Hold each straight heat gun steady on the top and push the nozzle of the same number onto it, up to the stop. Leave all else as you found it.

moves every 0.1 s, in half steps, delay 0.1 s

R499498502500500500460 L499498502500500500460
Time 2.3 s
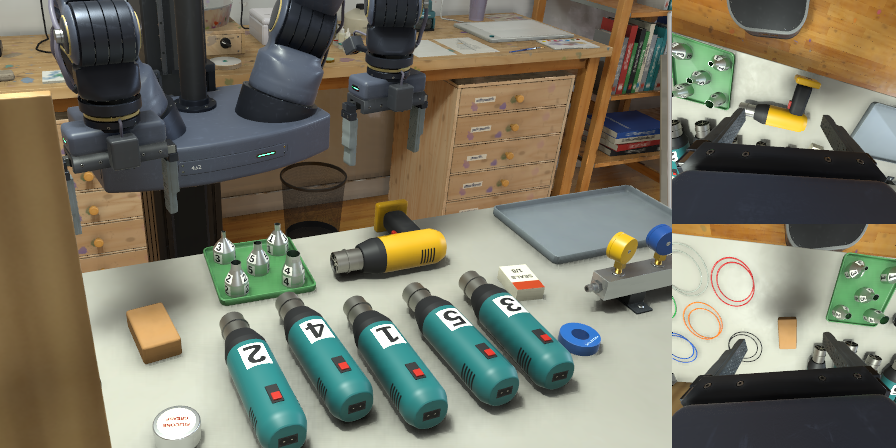C529 R438607439500600500586500552110e407503496 L523606496500600500586500552110e519504561

R504502509504506500460 L504500498500508500460
R509510523513514499460 L509504489498522499460
R518518539522524499460 L514508481497538498500
R525524551531534500460 L520510472498550496500
R529528559536538499466 L525512468498558496473
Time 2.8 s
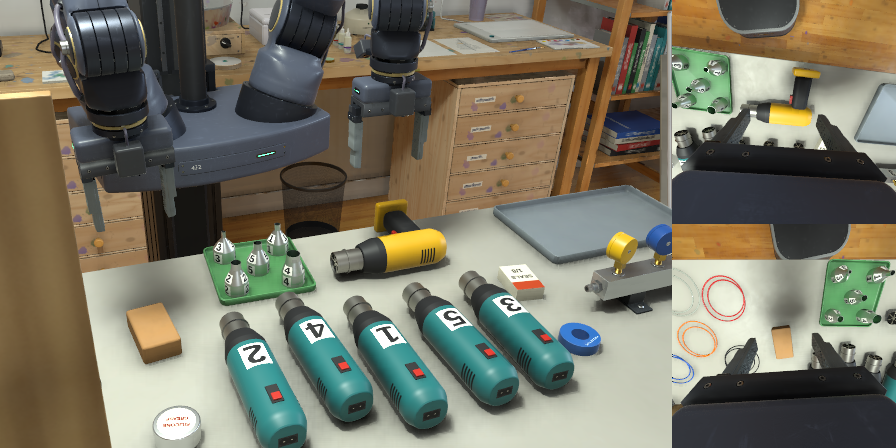C529 R441610445501599512592494540071e409504494 L525607492501600499594500534089e521505559

R529528559536540499500 L525512468498560496500
R531526560536540499500 L525512468495560497500
R533526561536540499500 L523512467495560497500
R532526558536540499500 L525512468496560495500
R532526558536540499500 L525512468496560495500
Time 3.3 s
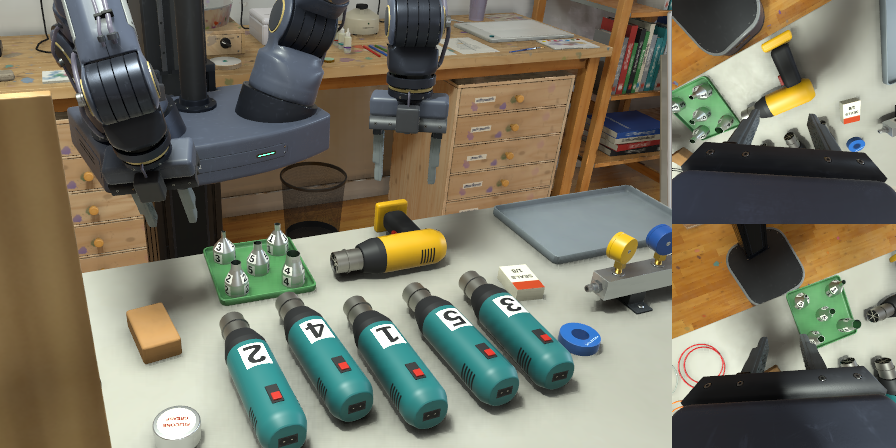C529 R449617460512590541599487501045e414510487 L532611483502600495598497479069e526511554

R531524555536540499500 L522512469498560496500
R533524556536540499500 L522510469498560496500
R534524555536540499500 L523510467497560493500
R534524555536540499500 L525512468496560491500
R528520546532534499500 L525512468498558492500
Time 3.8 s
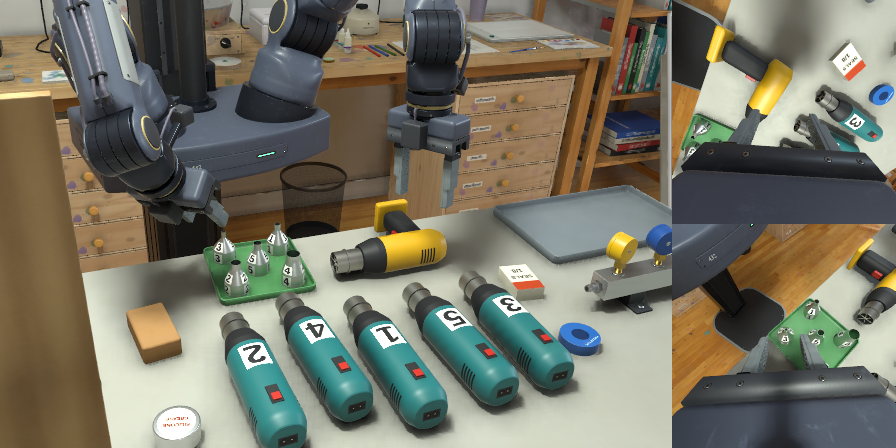C529 R459624475532573561592493461045e417517480 L538614474503600491571492430069e533518549

R523514535524526499500 L525512468498558492500
R516510524515518498500 L525512468498560492500
R506504513507508500500 L522510469498560492500
R500500504503504499500 L523510467498560492500
L525512468496558491500
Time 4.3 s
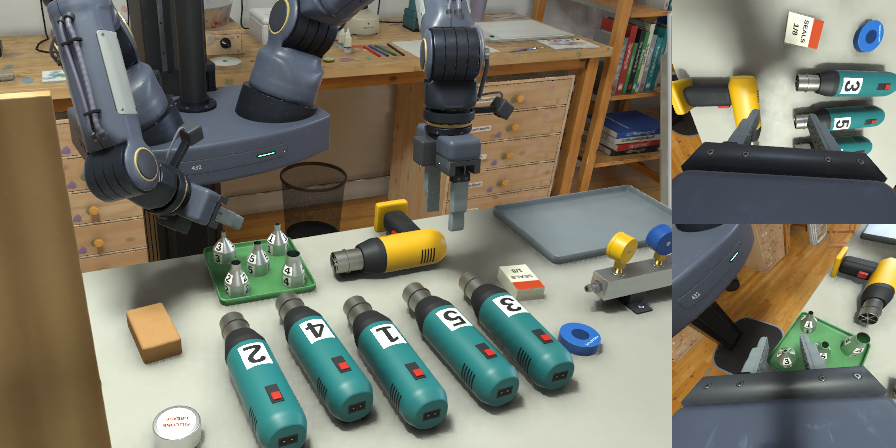C529 R463627481543562566583501445045e416523475 L545618465505599488524487404069e538526544

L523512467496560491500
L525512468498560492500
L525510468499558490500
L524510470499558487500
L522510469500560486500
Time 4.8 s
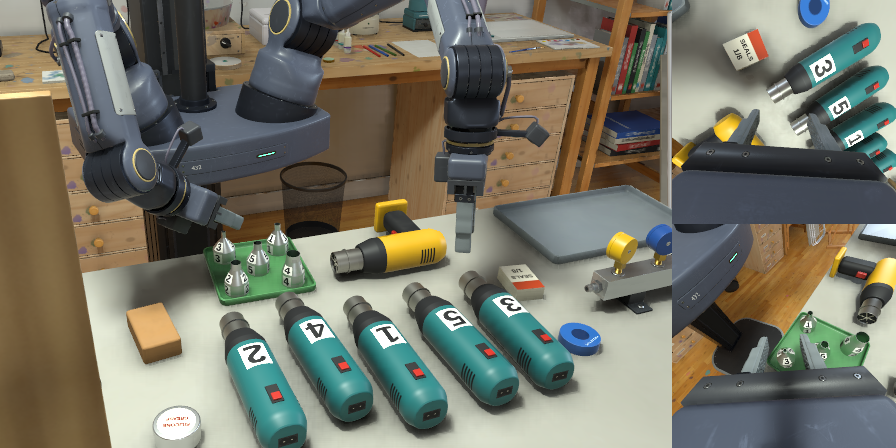C529 R463627481544561565583500444045e416523475 L551621456506599484469486406069e542536540

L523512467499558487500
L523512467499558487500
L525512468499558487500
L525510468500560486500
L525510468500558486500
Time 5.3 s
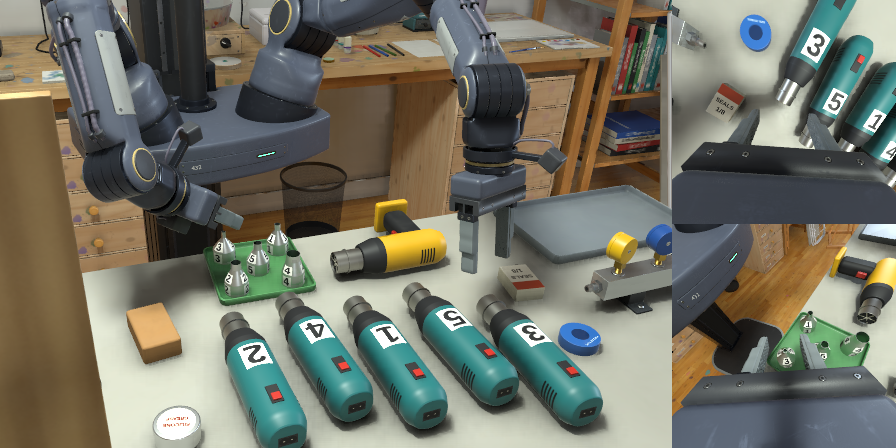C529 R463627481544562565583500444045e416523475 L558624447507598480423493436069e543545534

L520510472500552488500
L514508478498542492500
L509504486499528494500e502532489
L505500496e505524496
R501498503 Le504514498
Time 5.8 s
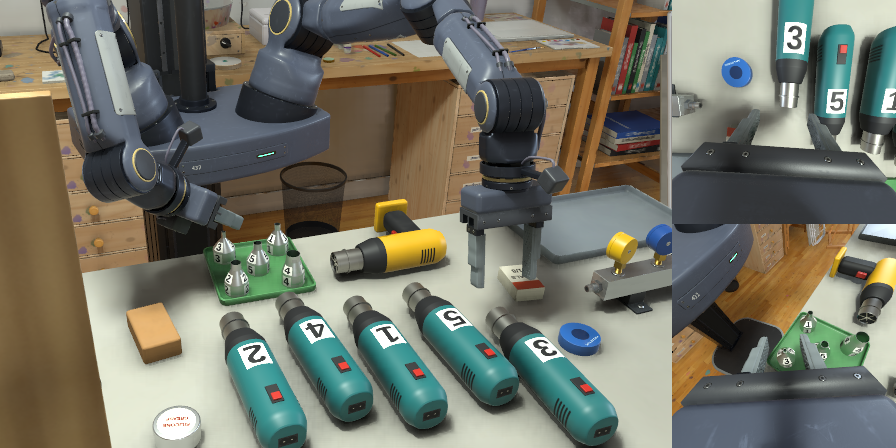C529 R463627481544562565583500444045e416523475 L562627441507597477405500469069e543555530

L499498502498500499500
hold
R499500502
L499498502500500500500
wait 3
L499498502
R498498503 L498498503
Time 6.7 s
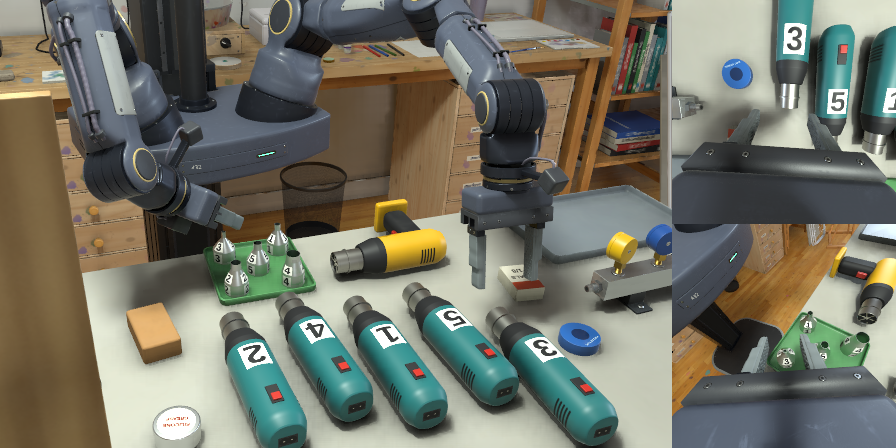C529 R463627481544561566583500444045e416523475 L562627440507597477405500469069e544556530

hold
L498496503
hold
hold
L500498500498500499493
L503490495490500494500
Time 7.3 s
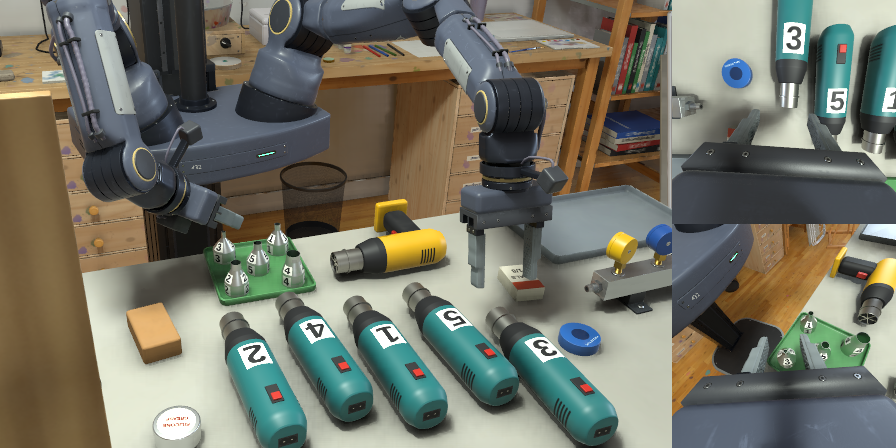C529 R463627481544561565583500444045e416522475 L562627441507597477405500469069e544555530

L507482485480500490500
L509472475470500484500
L510468469461500480500
L510466461457500478500
L512472455460498482500e499486509
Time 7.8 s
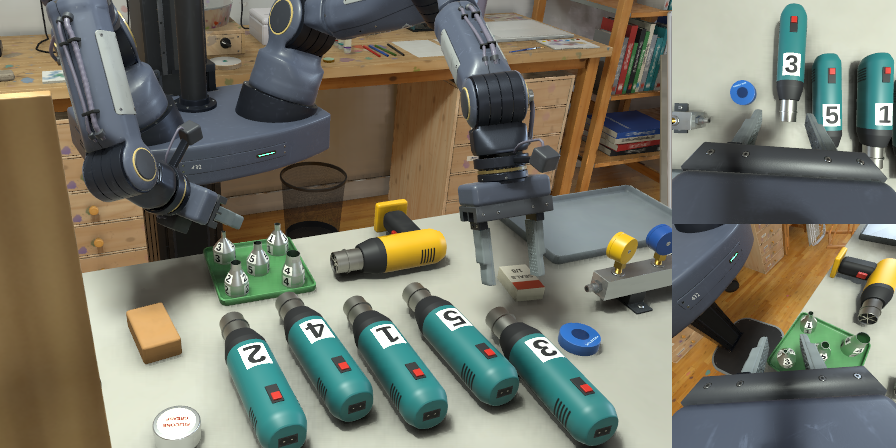C529 R463627481544561566583500444045e416522475 L564622435518589457405504469062e546548536

L511492441470500491500
L514514433484500499500
L510530443500498507500
L506534464510498514500
L501524487510500511500
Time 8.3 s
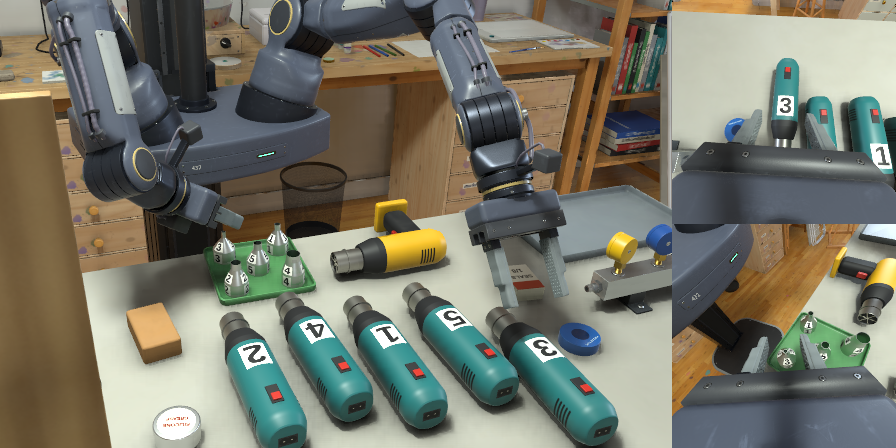C529 R463627481544562565583500444045e416522475 L567622420523577441406503467062e544556530

L499510497
hold
hold
hold
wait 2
L499520502
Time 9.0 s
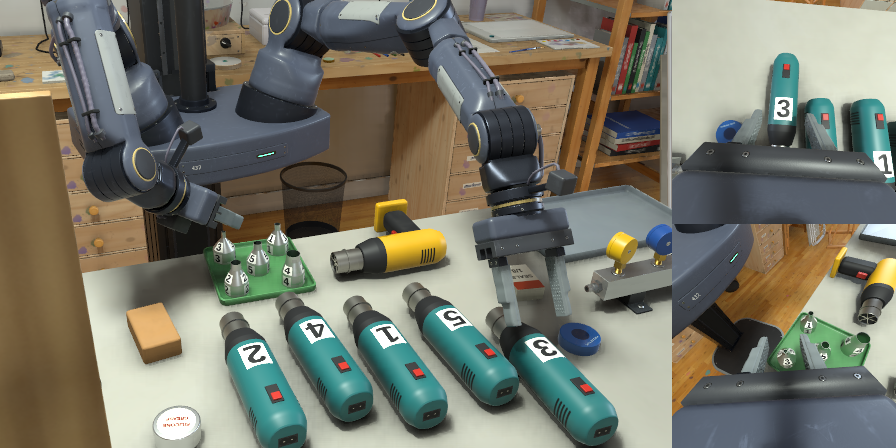C529 R463627481544561566583500444045e416522475 L568625418520581444406500467062e541563526

L499542502
L499558502
L501558503500500500500
L500548504
L499532502
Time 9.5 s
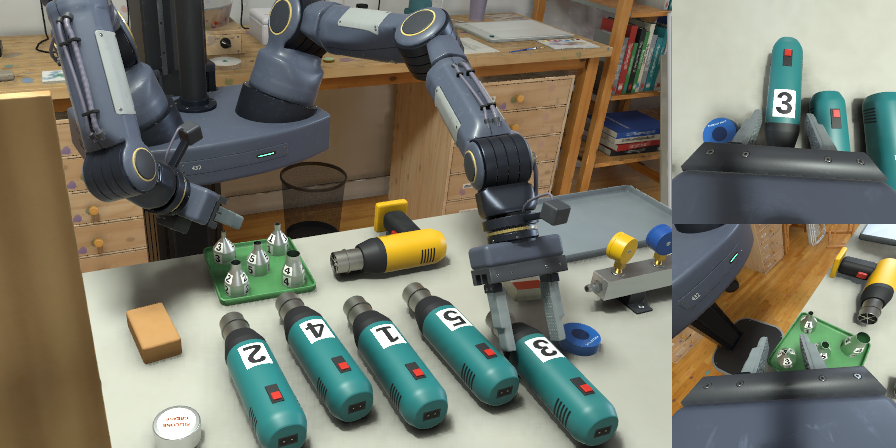C529 R463627481544561566583500444045e416522475 L568636418520581444406500467062e541569525

L499514502
L496506502
hold
L499498502
L499496502500500500478
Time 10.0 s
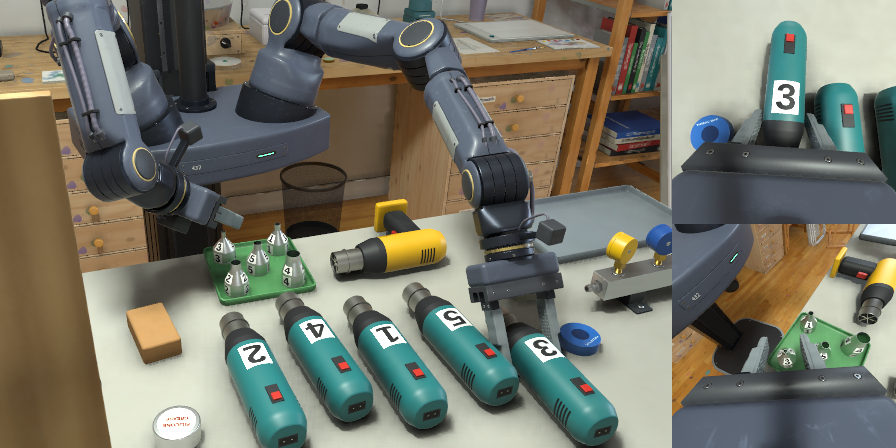C529 R463627481544561566583500444045e416522475 L568641418520581444406500467062e540572524

hold
hold
hold
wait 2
L500498504
L498498511
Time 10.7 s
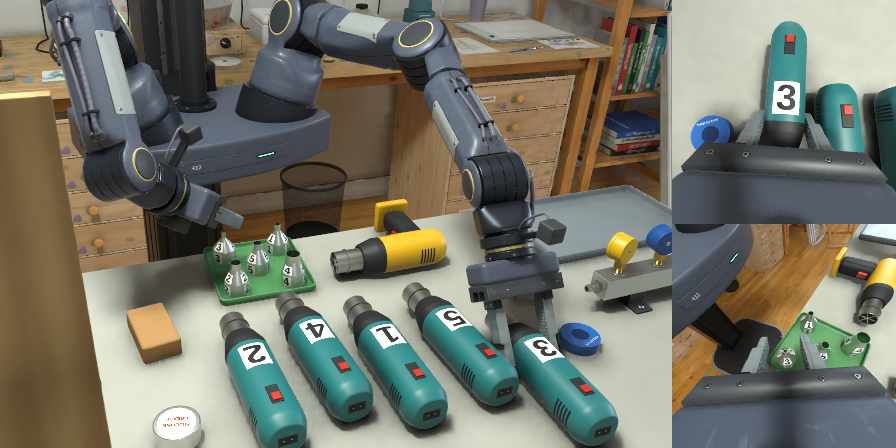C529 R463627481544561566583500444045e416522475 L568641417520581445406500467054e540572524

L495498518500498500500
L494498529500496500500
L492498535500494500500
L492498540500494500500
L491498537500494500500
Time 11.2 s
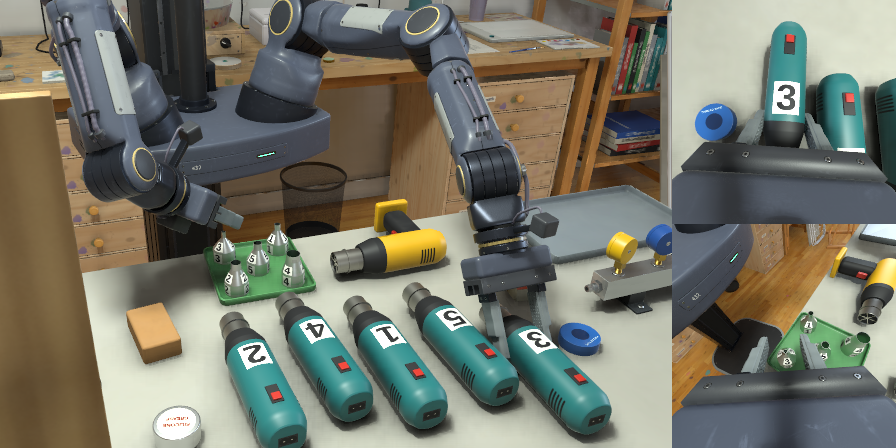C529 R463627481544561566583500444045e416522475 L567641423521581445407500464054e543566528

L491498530500494500500
L493498522
hold
hold
hold
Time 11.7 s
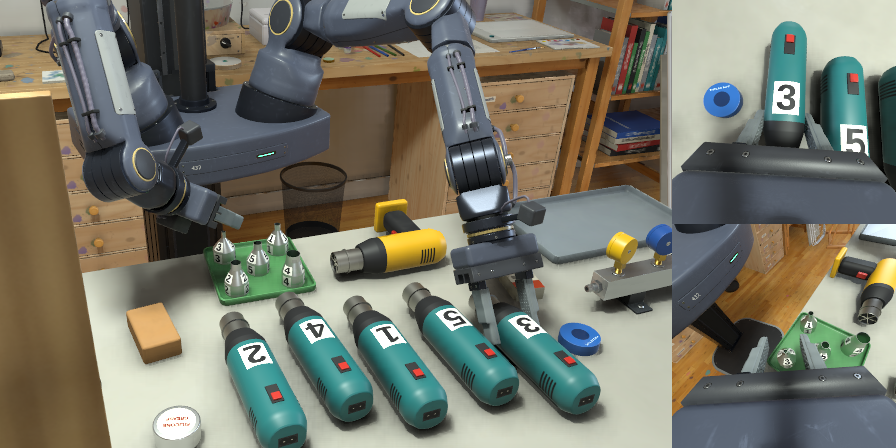C529 R463627481544561566583500444045e416522475 L565641429523581446408500461054e545558531

R501496503505500496500 L499498502500500500510
R502496501510500492500 L499496502500500500508
R500498500509500494500 L499478502
R499498502 L499454502500500500515
L501430498500500504500
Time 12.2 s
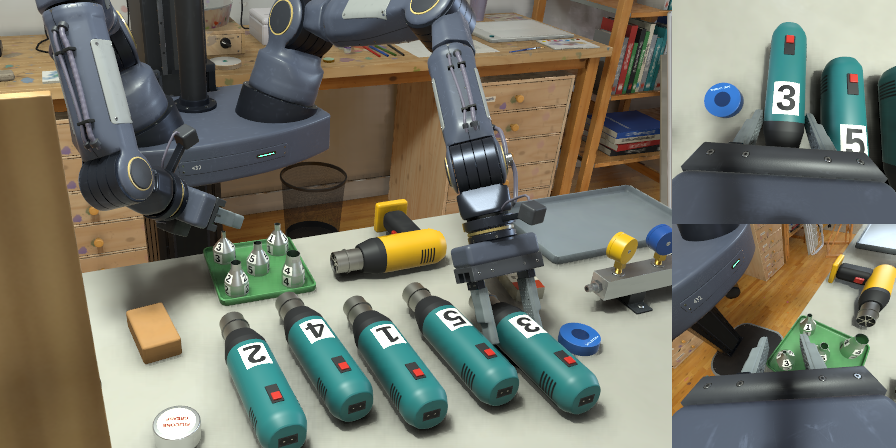C529 R463627481546557568583500444045e415525473 L565640429523581446408500461064e545558531

L504424493503500511500
L516446486504500519500
L518476483506502525500
L514498490504502519500
L504500498502500508500
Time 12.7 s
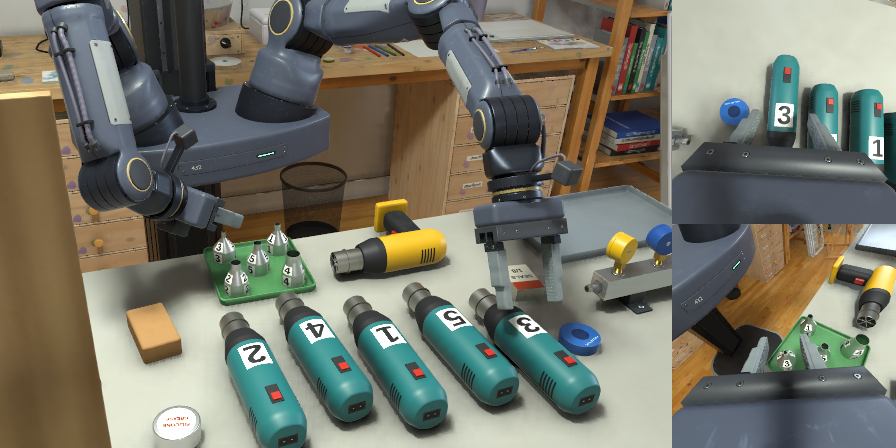C529 R463627481546556569583500444045e415525473 L568626426512585448409489461069e546559532

L499498502
L499498502500500500500
hold
hold
hold
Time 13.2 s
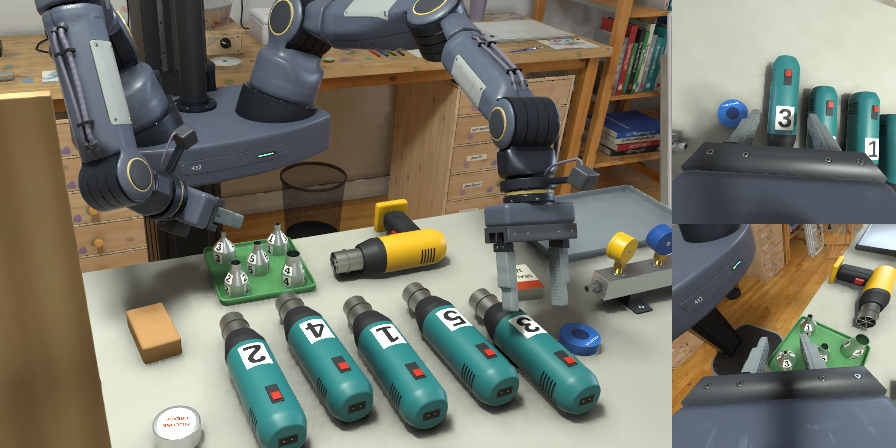C529 R463627481546556569583500444045e415525473 L569626425509586449409486461069e545562530

R499520502 L497514501
R499542502 L497528501
R499554502 L494540501500498500500
R499552502 L494540501
R499536502 L493540500
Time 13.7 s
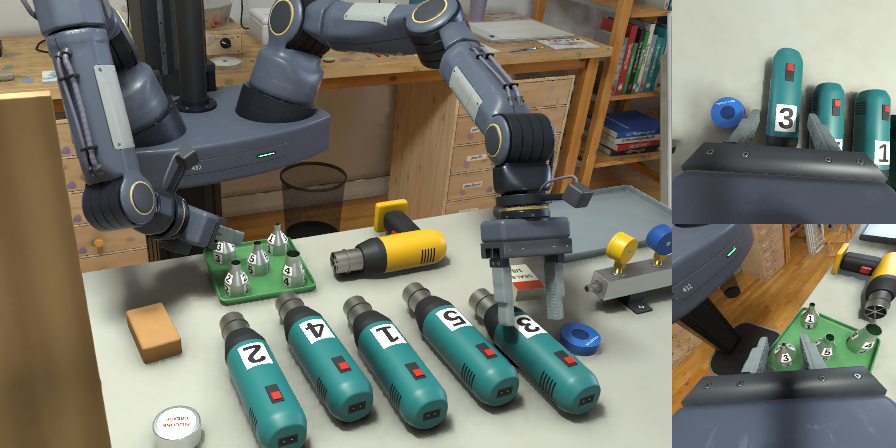C529 R463636481546556569583500444045e417530469 L568632425509586449409486460069e545564530

R499518502500500500500 L494536498
R501510503 L496528500
R501512503 L496522502
R500510500 L498512503
R499504502500500500475 L499504502500500500471
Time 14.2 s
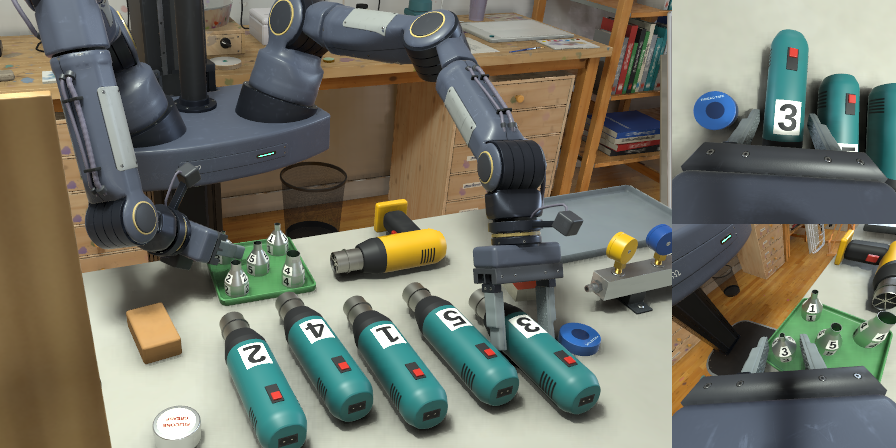C529 R463641481546556569583500444045e418536466 L567641424509586449409486460069e544569528

R499500502 L497500501
hold
hold
hold
hold
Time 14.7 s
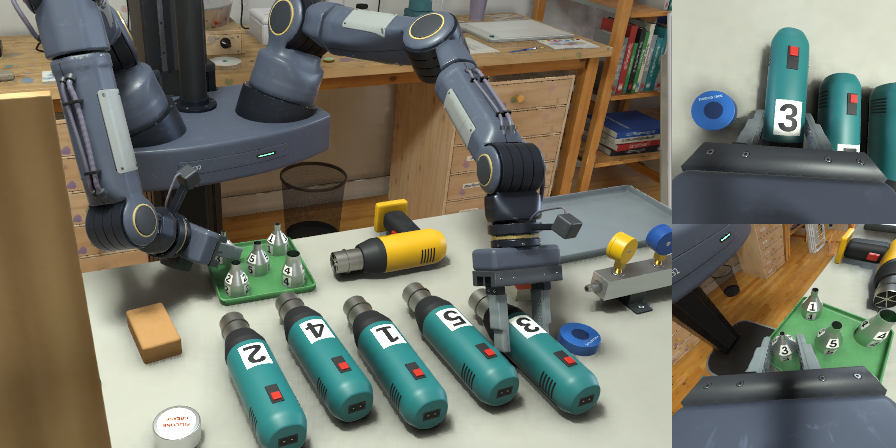C529 R463641481546556569583500444035e418536466 L567641424509586450409486460055e544570528

R499496502
R499476502 L498500503
R501452503 L498502503
R507430500496498500500e498446534
R520420494488496497500e500436545
R550444484473488495500
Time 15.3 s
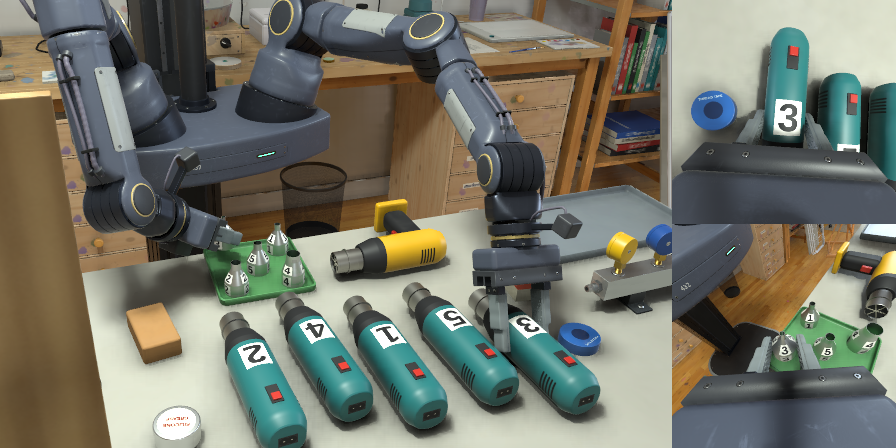C529 R464633481546557568583499445035e417529470 L567641424509586449409486460054e544570528

R579480476458482492500
R595502470447480490500
R600508466444478488500
R600510466445478489500
R602508465444478488500
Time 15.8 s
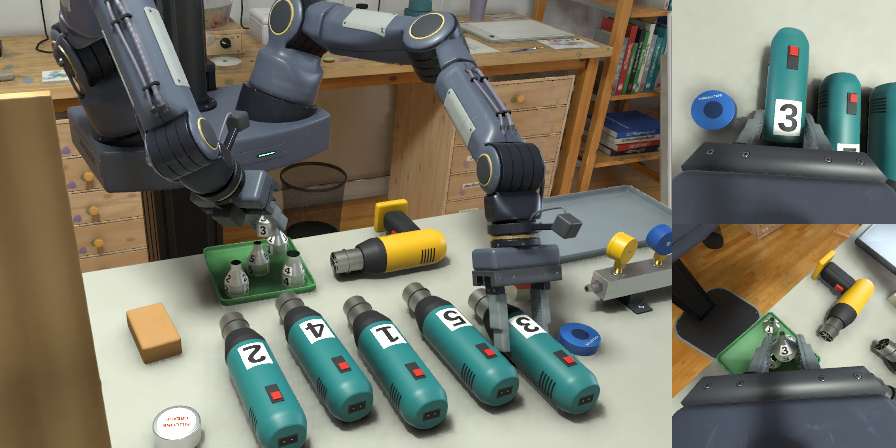C529 R483627474541576550590476463035e425520480 L567641424509586449409486460054e544570528

R600508466443480490500
R598506465444480488500
R599506463444480488500
R599506463445480489500
R601504464444480491500
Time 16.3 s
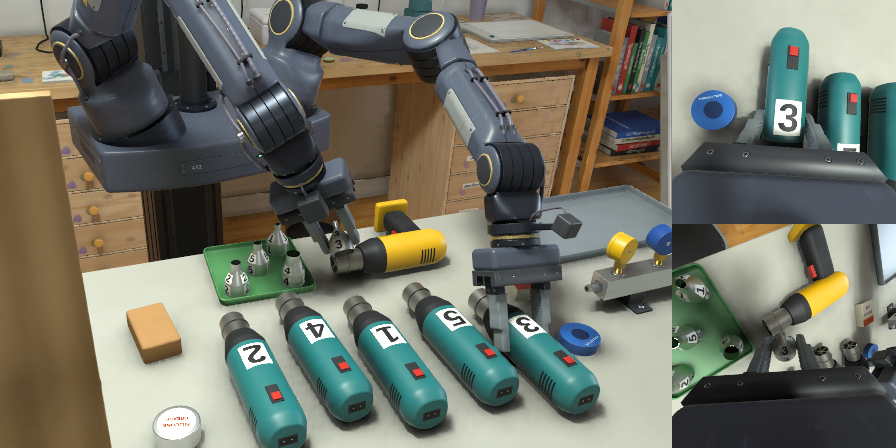C529 R511629464543589515590457499035e441521488 L567641424509586449409486460054e544570528

R601502464443478490500
R601502464444478488500
R598502465445480489500
R581502468453484492500
R560500479465488492500
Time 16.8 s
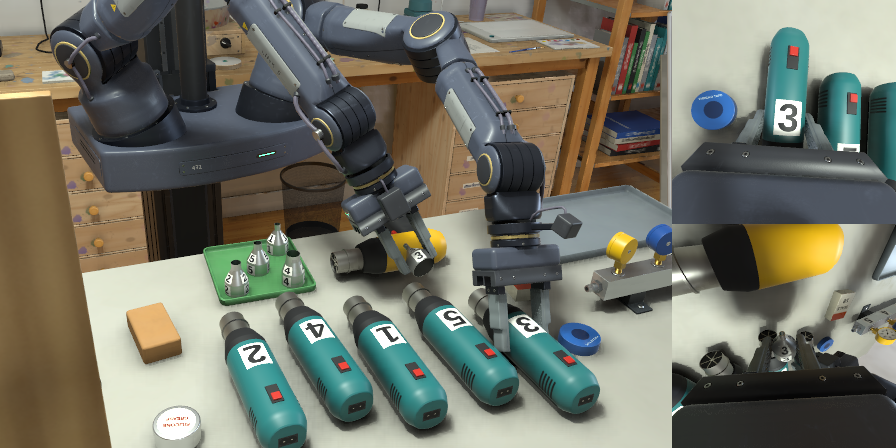C529 R538630455551584480583459539035e459528498 L567641424509586450409486460054e544570528

R533498485480492494500 L499502502
R511498493491496499500
R499500497
R497500501498500499500
hold
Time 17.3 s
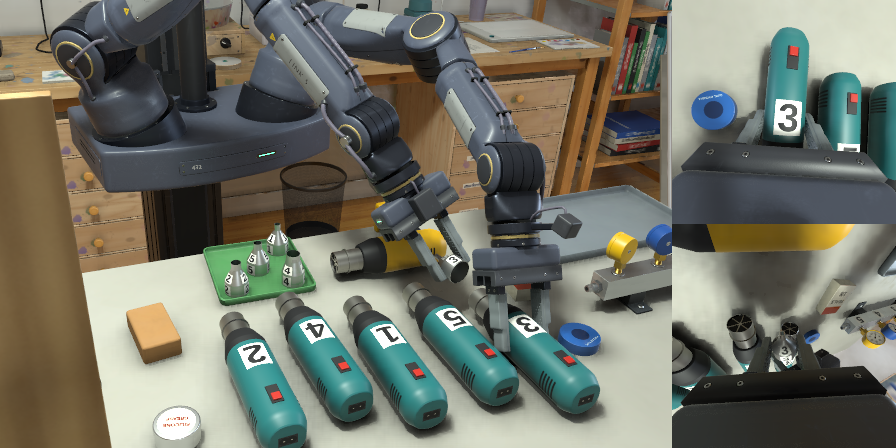C529 R547630451555578470578465551035e465533502 L567641424509586450409486460054e544570528

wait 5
R496498500
hold
hold
hold
R508512505
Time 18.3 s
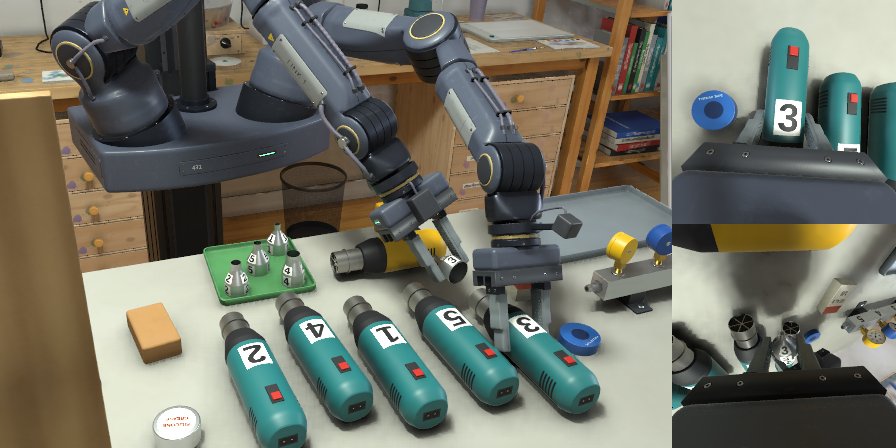C529 R546630451555577469578464551035e464533502 L567641424509586450409486460054e544570528

R520528510
R525538513
R525538513
R519532507
R512522500
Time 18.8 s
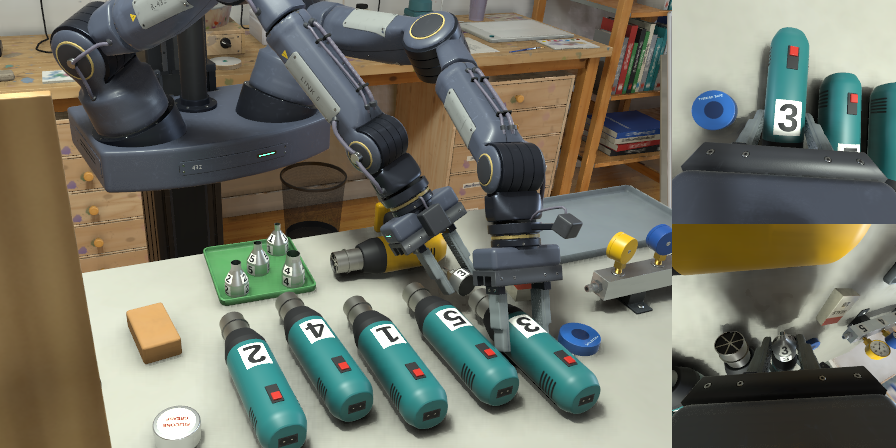C529 R552638453555578469578464551035e469540503 L567641424509586450409486460054e544570528

R507512493
R505502492
R506498494
R506498499
R506498502500502500500
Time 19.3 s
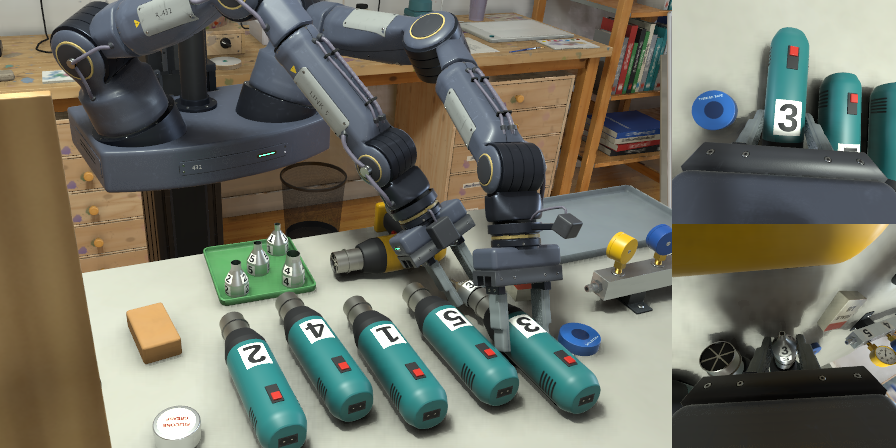C529 R555641452555577469578464551035e471544503 L567641424509586450409486460054e544570528

R506498502500506500500
R504498500500512500500
R503498499500520500500
R501498498501522498500
R502496497498518499500
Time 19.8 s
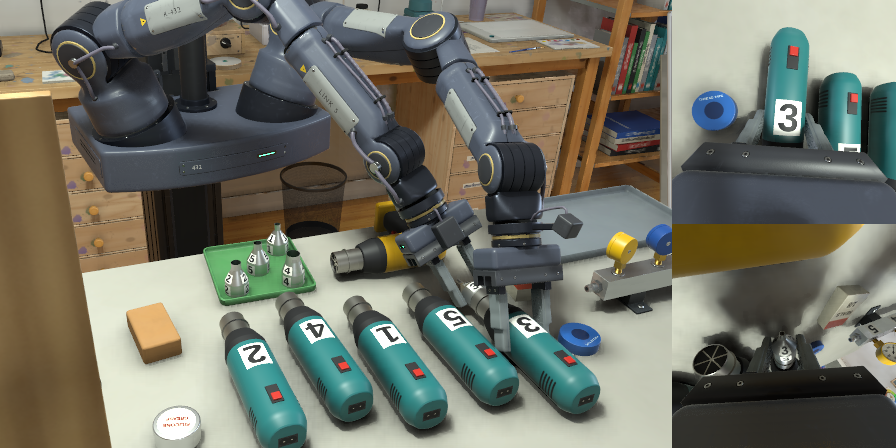C529 R556641452552578465583465543035e475547509 L567641424509586450409486461054e544570528

R500496493498508499500
R501496491498500499500
R499496490
R500496493
hold
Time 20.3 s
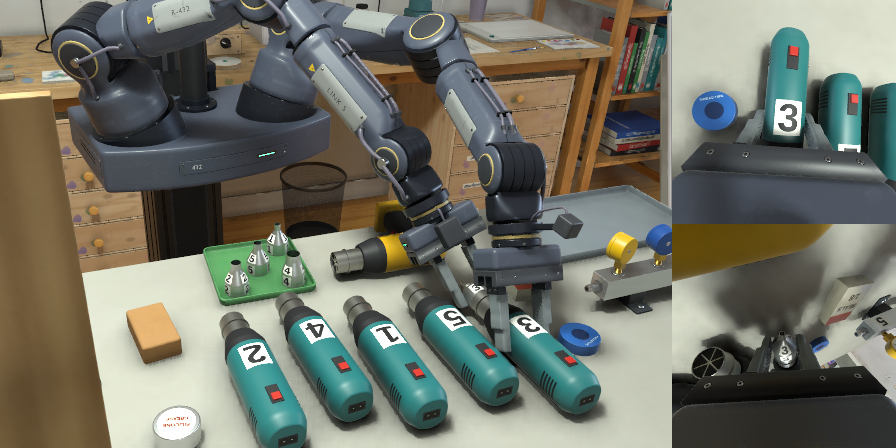C529 R557641451549578461586464538035e478549513 L567641424509586450409486460054e544570528

hold
R499496494
R500496493
R500496488
R502496485
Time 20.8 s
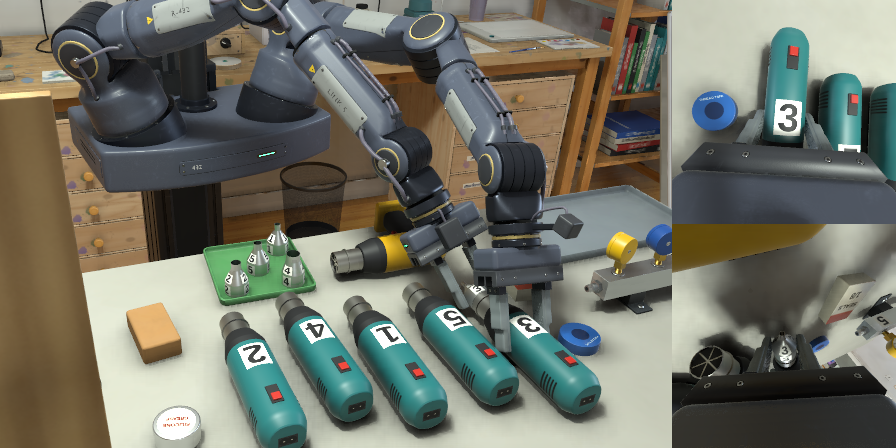C529 R557641450549578461586464538035e478549513 L567641424509586450409486460054e544570528

R503494483
R505494482
R504494479
R505494477
hold
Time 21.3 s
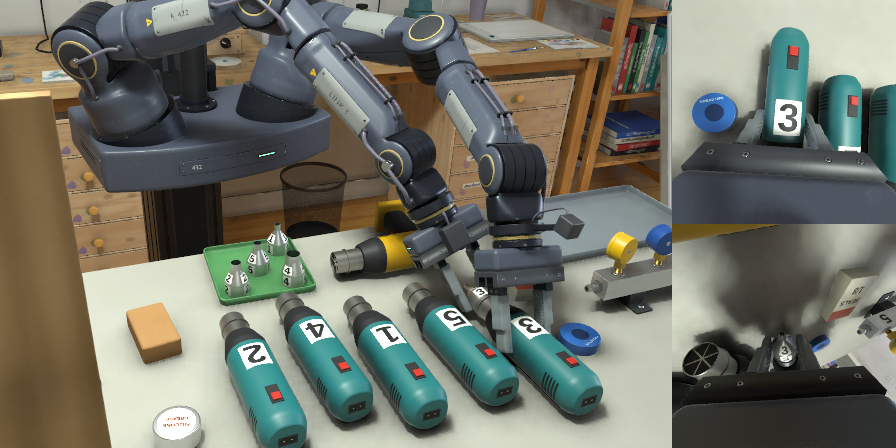C529 R558641448549578462586465537035e478551511 L567641424509586449409486460054e544571527

hold
R499494490
R497494498
R493494503
R493494507
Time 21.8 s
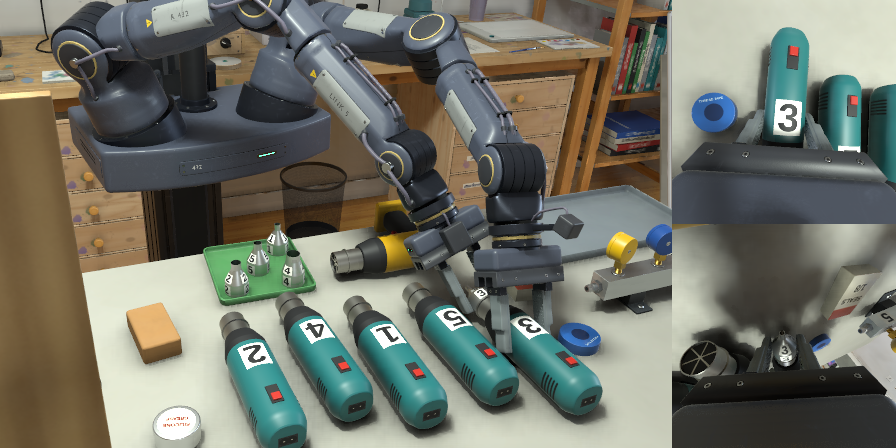C529 R558641448549578461586464537035e478551511 L567641424509586449409486460054e544570527

hold
hold
hold
R497498501 L497498501
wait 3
R497498501500500500510 L496498502500500500511
hold
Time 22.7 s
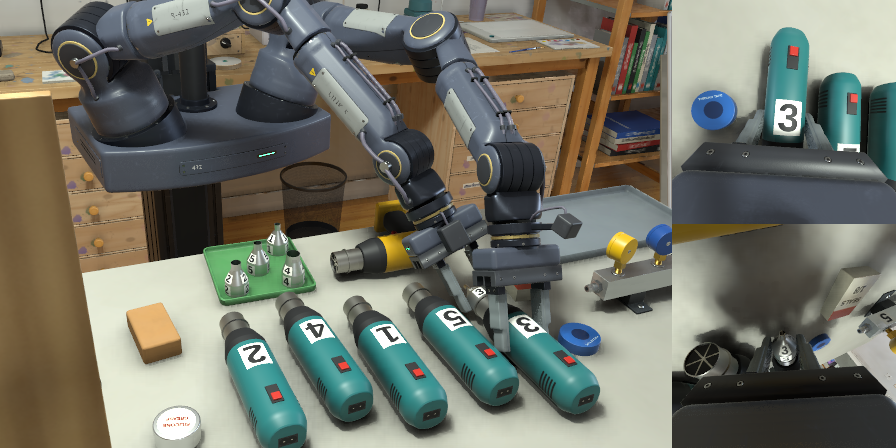C529 R557641448550577461586464538035e478550512 L567641424509586449409486460054e544570528

hold
hold
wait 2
R493492503 L499490502
R484474511 L503476502
R469454519503500499500 L504456505498500499503
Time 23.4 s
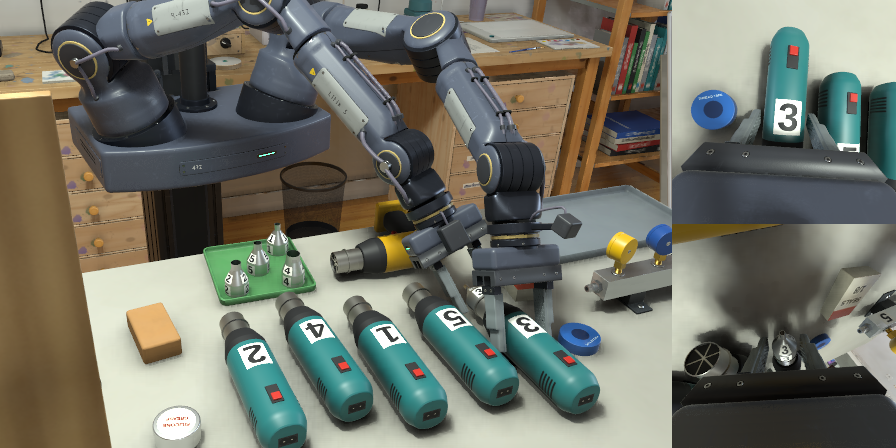C529 R557641448549577461586464538045e477550512 L567641424509586450409486460065e544569528

R455440523507502500500 L503434507
R437446524517508503500 L490428508494500494500
R420464525532514506500 L456446510489502488500
R407482527546518505500 L428474516489504488500
R398488528555522506500 L416492521511506502500
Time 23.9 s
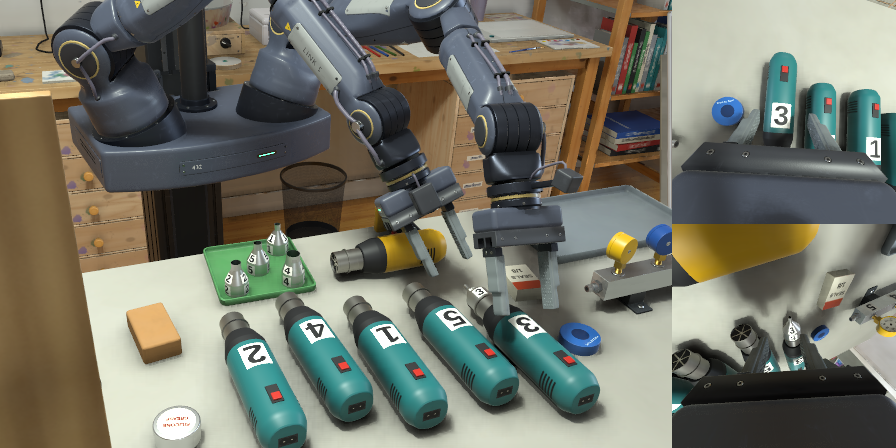C529 R544629454546583468588462528045e468532512 L565627426513583446409488461068e546556533

R395490528558522508500 L421500524534504514500
R394492530558522508500 L436504523547504523500
R394494530558524508500 L448502522548504525500
R396496529558524508500 L461500518540502523500
R396498529558522508500 L470500514529502518500
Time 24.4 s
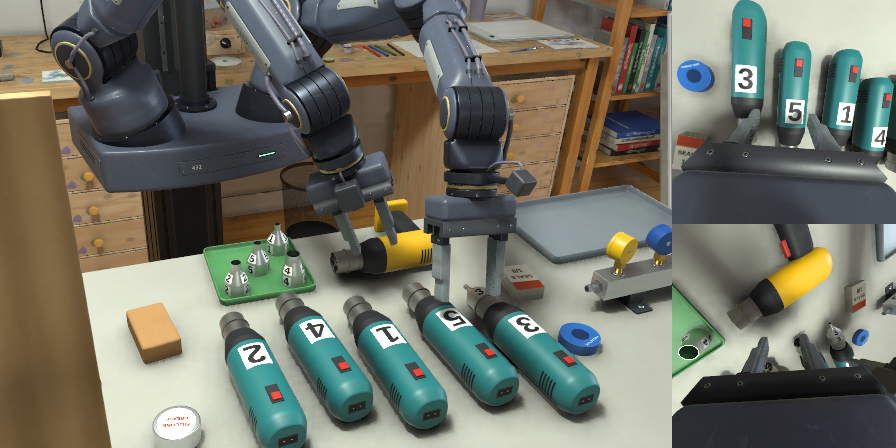C529 R517626462538592504592462490045e450520498 L547627431501595469408488462068e539555526

R397500532558522508500 L482500510515502510500
R395502531558524508500 L493500507507500504500
R398502530558524508500
R402504528557522507500e462522452
R421504521546516505500
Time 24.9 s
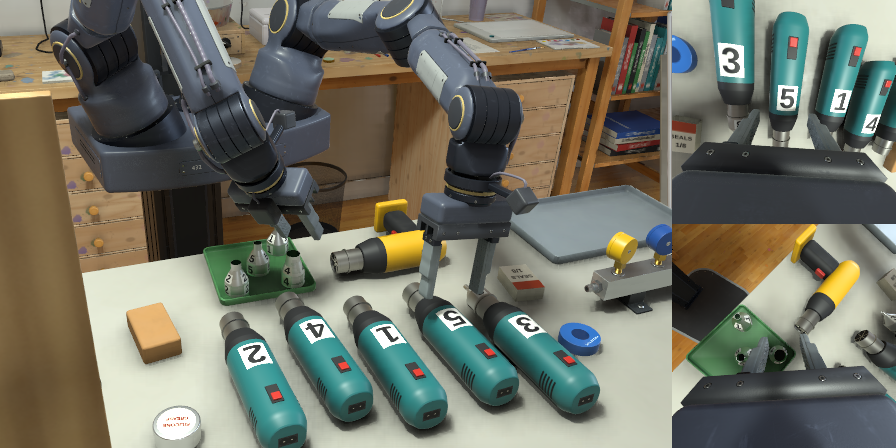C529 R490627470538582543588483455045e434520485 L543627433492598483409486460068e532562520

R440502517535512505500
R465500511521508504500
R487500506 L498498503
hold
hold
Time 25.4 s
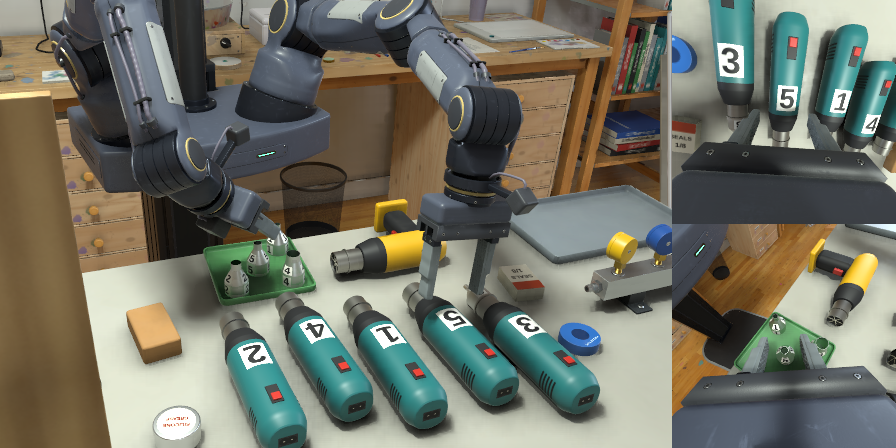C529 R477627474540569560583500444045e429523479 L543627433492598483409486460068e532561520

hold
hold
hold
R499498502
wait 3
R501520503 L496514502
R500542504 L494528501
R501554503 L494540498
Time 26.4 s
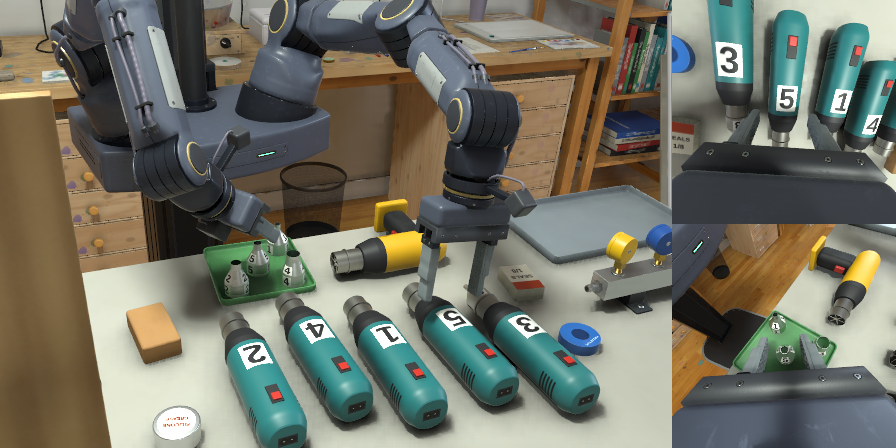C529 R477630474540570559583500444045e430524478 L542629433492598483409486460068e532562520

R499550502 L494540498
R499536502500500500500 L494540501
R499518502 L494536501
R501510503 L494528501
R499512502 L494522501
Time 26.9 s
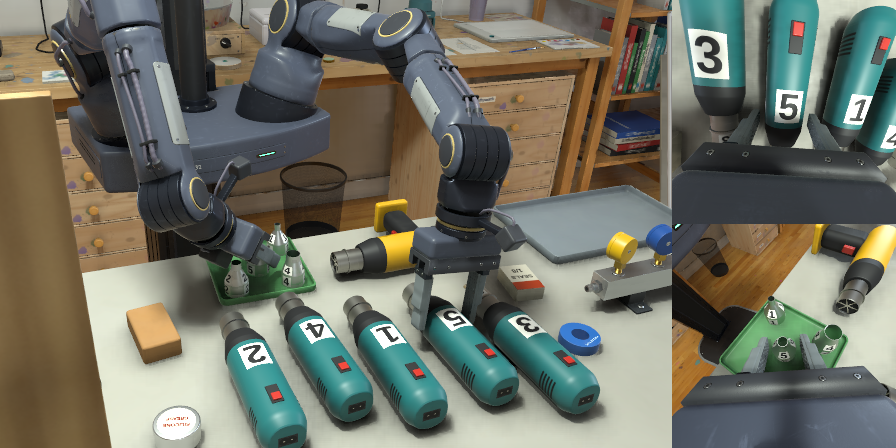C529 R477640474540569560583500444045e432532473 L541640432492598483409486460068e532567519

R499510502 L499512502
R499504502500500500475 L498506503500500500471
L498500503
hold
hold
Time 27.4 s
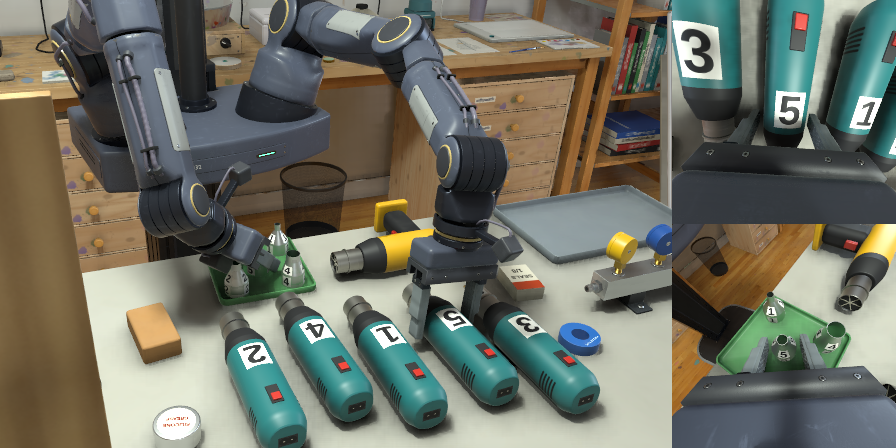C529 R477642474540569560583500444044e433533473 L541642432492598483409486460065e531570518

hold
hold
R499496502
R499478502 L498500503
R499456502 L498502503
R503432499497498501500
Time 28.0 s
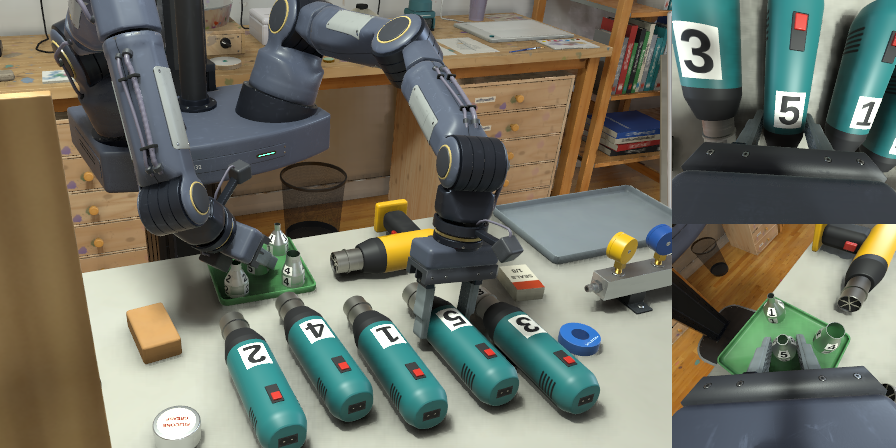C529 R477640474540569560583500444035e432532473 L541642432492598483409486460055e531570518

R508422498491496499500
R525438494475488498500
R540468490459480498500
R547490485453476496500
R547498482450474497500
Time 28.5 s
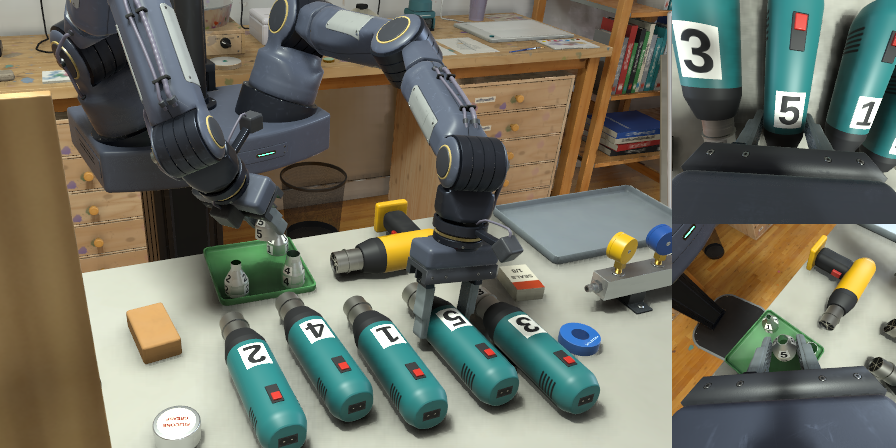C529 R482625472536579550587490452035e431519484 L541642432492598483409486460055e531570518

R547502482450476497500
R548504483448476496500
R549506481448476496500
R549506481450476497500
R549506481450476497500
